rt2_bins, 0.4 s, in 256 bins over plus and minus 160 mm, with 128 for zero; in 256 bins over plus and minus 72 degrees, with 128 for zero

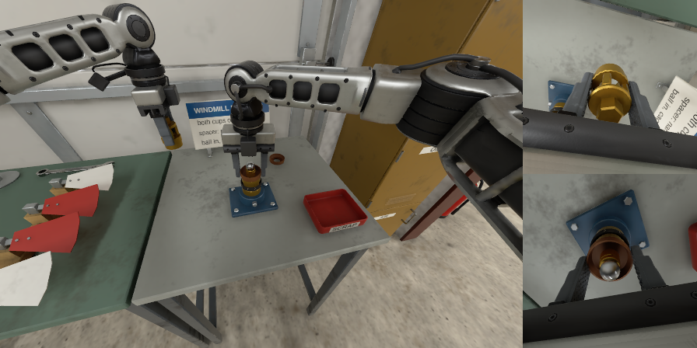R 472 11 109, 1 0 -100, 0 -100 0, 53. L 531 211 183, 0 -1 -100, 98 19 0, 43. Base. Head -2 40. Camera 125 -3 395, 76 -3 -65, -4 -100 0

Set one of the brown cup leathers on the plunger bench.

0 128 128 155 128 128 128 137 128 128 128 128 128 128 176 128 128 128 128 128
